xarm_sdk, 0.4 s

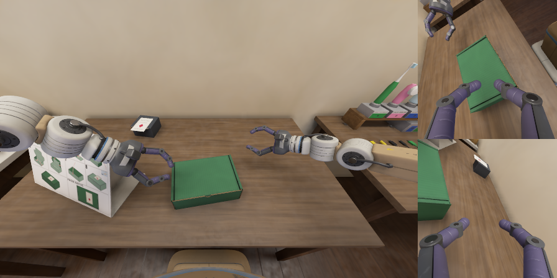R 531 -182 149, 56 75 -36, 76 -28 58, 49, tips 0 -38 147, 0 27 147. L 343 126 196, 12 -70 -71, -91 20 -35, 20, tips 0 19 146, 0 -18 147. Base. Head 0 44. Camera 106 0 559, 72 0 -70, 0 -100 0
right.set_servo_cartesian([531.0, -181.8, 149.3, 121.9, -46.6, 119.0])
right.set_gripper_position(332)
right.move_thumb(0.0, -38.4, 146.6)
right.move_index(0.0, 27.5, 146.9)
left.set_servo_cartesian([342.5, 126.2, 195.7, -153.4, -37.9, -119.2])
left.set_gripper_position(137)
left.move_thumb(0.0, 18.8, 146.0)
left.move_index(0.0, -18.1, 146.7)
base.move(0.0, 0.0, 0.0)
head.move(0.1, 44.0)

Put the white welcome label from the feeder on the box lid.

right.set_servo_cartesian([563.7, -190.2, 141.6, 110.6, -29.3, 106.7])
right.set_gripper_position(188)
right.move_thumb(0.0, -26.1, 146.6)
right.move_index(0.0, 19.8, 145.9)
left.set_servo_cartesian([342.4, 126.0, 195.7, -153.5, -37.8, -119.2])
left.set_gripper_position(140)
left.move_thumb(0.0, 18.2, 145.6)
left.move_index(0.0, -18.8, 146.5)
